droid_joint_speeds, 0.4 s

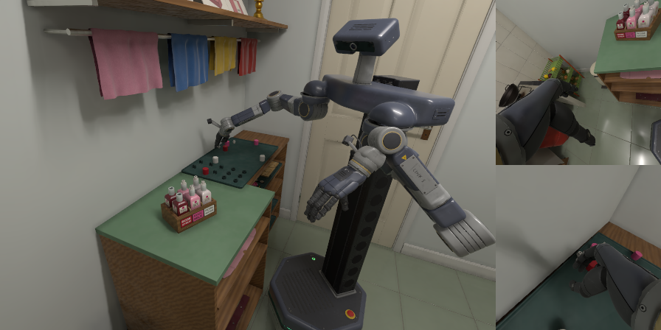R joints 76 83 -115 66 41 -63 133, 441 -687 82, 32 -21 -92, -37 -93 8, 25, tips 15 27 125, 23 67 125, 6 67 126, -10 40 66, -21 39 59. L joints 100 63 -54 144 79 -101 28, 293 293 264, 0 0 -100, -100 0 0, 96, tips 15 12 123, 21 -106 124, 4 -106 125, -13 -107 122, -28 -104 102. Torso joints 578. Base. Camera 677 765 678, -26 -85 -45, -96 28 4

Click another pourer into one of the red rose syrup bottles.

[-0.11, -0.19, 0.05, -0.91, 0.17, 0.38, -0.36, 0.74, 0.000, 0.000, 0.000, 0.000, 0.000, 0.000, 0.000, 0.000, 0.000, 0.000, 0.000, 0.000, 0.000, 0.000, 0.000, 0.00, 0.00, 0.00, 0.00, 0.00, 0.00, 0.00, 0.00, 0.000, 0.000, 0.000, 0.000, 0.000, 0.000, 0.000, 0.000, 0.000, 0.000, 0.000, 0.000, 0.000, 0.000, 0.000, 0.000, 0.000, 0.000, 0.000]
